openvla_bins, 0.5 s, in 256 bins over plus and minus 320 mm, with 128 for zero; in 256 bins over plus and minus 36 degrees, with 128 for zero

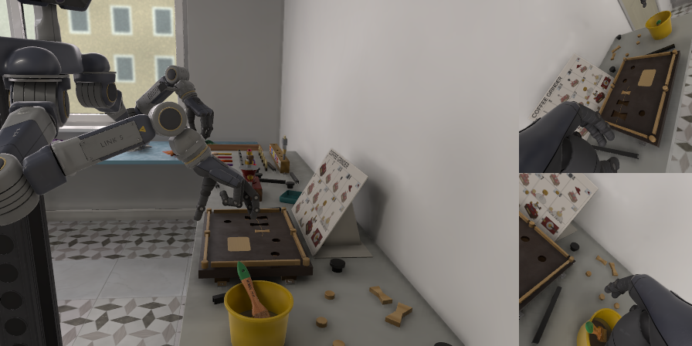R -73 88 847, -1 96 27, 98 -4 20, 96, tips 15 -12 123, 24 105 124, 6 106 125, -10 40 66, -22 39 60. L -215 -133 1400, -2 96 26, -83 -16 54, 21, tips 15 -29 124, 24 -65 126, 7 -65 126, -10 -40 66, -21 -39 60. Base. Camera 555, 2 -96 -26

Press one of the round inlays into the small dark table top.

128 128 128 128 128 128 255 128 128 128 128 128 128 128 128 128 128 128 128 128 128 128 128 128 128 128 128 128 56 128 128 128 128 128 128 128 128 128 128 128 128 128 128 128 152 115 128
